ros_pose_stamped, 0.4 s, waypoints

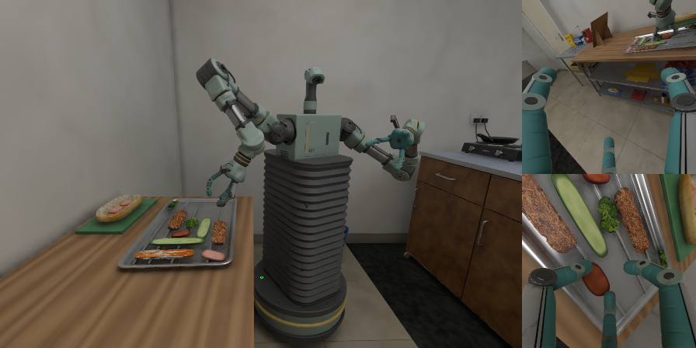R 195 -536 85, -20 -50 -84, -96 -7 27, 51, tips 0 -34 146, 27 15 146, -30 19 147. L 421 71 255, 24 -93 -27, -95 -28 12, 142, tips 0 82 147, 71 -41 147, -71 -41 147. Base. Camera 1025 -805 389, -85 46 -24, 47 88 1
right_pose: {position: {x: 0.1951, y: -0.5355, z: 0.0854}, orientation: {x: 0.727, y: -0.627, z: 0.091, w: 0.266}}
right_gripper: {position: 0.0507}
right_thumb: {thumb_x: 0.0000, thumb_y: -0.0338, thumb_z: 0.1462}
right_index: {index_x: 0.0272, index_y: 0.0152, index_z: 0.1456}
right_middle: {middle_x: -0.0297, middle_y: 0.0186, middle_z: 0.1467}
left_pose: {position: {x: 0.4212, y: 0.0712, z: 0.2549}, orientation: {x: 0.658, y: -0.449, z: 0.453, w: 0.400}}
left_gripper: {position: 0.1421}
left_thumb: {thumb_x: 0.0000, thumb_y: 0.0820, thumb_z: 0.1466}
left_index: {index_x: 0.0711, index_y: -0.0410, index_z: 0.1465}
left_middle: {middle_x: -0.0711, middle_y: -0.0410, middle_z: 0.1465}
base: {forward: 0.0000, left: 0.0000, turn_left: 0.000}

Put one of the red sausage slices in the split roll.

right_pose: {position: {x: 0.0995, y: -0.6731, z: 0.1142}, orientation: {x: 0.718, y: -0.636, z: 0.087, w: 0.269}}
right_gripper: {position: 0.0360}
right_thumb: {thumb_x: 0.0000, thumb_y: -0.0311, thumb_z: 0.1458}
right_index: {index_x: 0.0270, index_y: 0.0150, index_z: 0.1455}
right_middle: {middle_x: -0.0271, middle_y: 0.0151, middle_z: 0.1460}
left_pose: {position: {x: 0.4203, y: 0.0713, z: 0.2553}, orientation: {x: 0.658, y: -0.449, z: 0.454, w: 0.399}}
base: {forward: 0.0001, left: -0.0001, turn_left: 0.000}
